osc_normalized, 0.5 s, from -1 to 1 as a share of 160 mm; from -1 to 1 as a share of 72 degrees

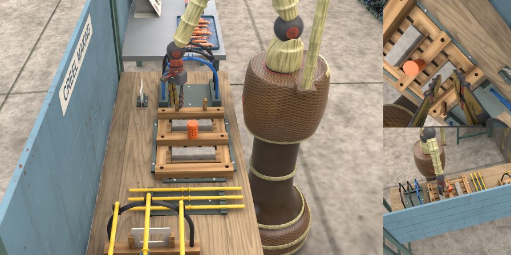R 523 35 179, -1 0 -100, 73 -69 -1, 32. Base. Camera 532 1703 1324, -4 -79 -61, -100 4 1

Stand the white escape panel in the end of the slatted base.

[0.408, -0.581, -0.017, 0.002, -0.001, 0.196, 0.51, 0.000, 0.000, 0.000]
